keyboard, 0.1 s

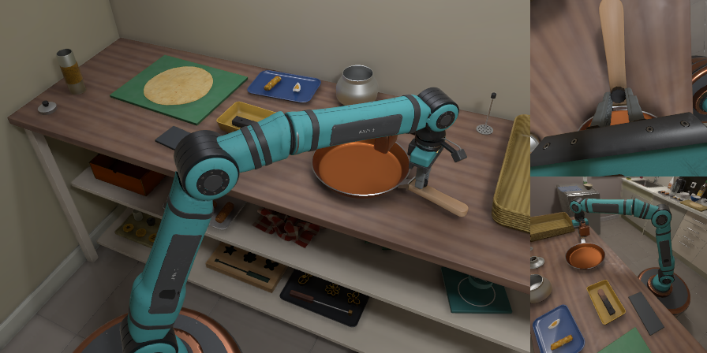R 344 956 1005, 0 100 0, -58 0 -82, 24. Camera 1034, -5 67 74, 100 7 0

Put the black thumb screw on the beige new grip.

> e12 x24
